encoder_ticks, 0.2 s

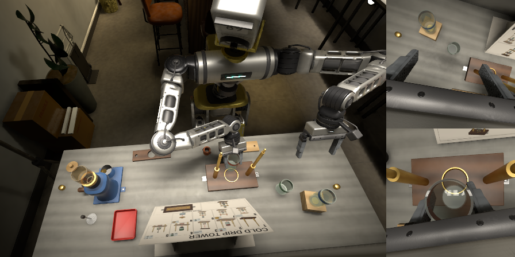R joints 74 18 -107 125 -144 89 -75, 343 -7 866, 49 8 -87, 16 -99 -1, 57. L joints 118 66 -101 130 -95 83 -116, 408 239 1078, 42 0 -91, 0 -100 0, 110. Torso joints 427. Base. Camera 641 -206 1705, -51 3 -86, 10 100 -2
2895,2251,834,3472,412,3055,1192,57,3389,2801,896,3528,968,2989,727,110,427,0,0,2048

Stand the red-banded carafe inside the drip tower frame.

2905,2267,837,3413,421,2994,1144,47,3389,2802,896,3529,969,2989,727,110,427,0,0,2048
